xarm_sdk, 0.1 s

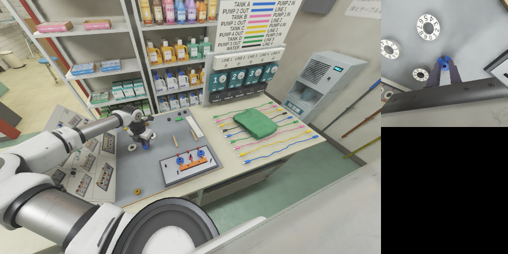R 715 57 51, 0 0 -100, -63 -77 -1, 21. Base. Camera 245 -28 630, 64 -24 -73, -36 -93 0
arm.set_servo_cartesian([714.5, 57.4, 50.6, -179.7, -0.1, -39.3])
arm.set_gripper_position(162)
base.move(0.0, 0.0, 0.0)

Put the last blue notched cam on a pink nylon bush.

arm.set_servo_cartesian([704.3, 44.0, 84.0, -179.9, 0.2, -48.0])
arm.set_gripper_position(85)
base.move(-0.1, 0.2, 0.0)
